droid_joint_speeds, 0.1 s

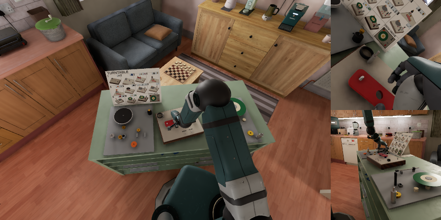R joints -47 59 111 -27 0, 408 393 83, 0 0 -100, 69 73 0, 30, tips 16 16 107, 16 78 108, 6 43 73. Torso joints 845. Base. Head 32 58. Camera -1 210 943, 45 28 -85, 53 -85 0

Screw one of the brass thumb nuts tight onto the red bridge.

[0.00, -0.13, 0.07, 0.06, 0.00, 0.69, 0.000, 0.000, 0.000, 0.000, 0.000, 0.000, 0.000, 0.000, 0.000, -0.001, 0.000, 0.000, 0.00, 0.00, 0.00]
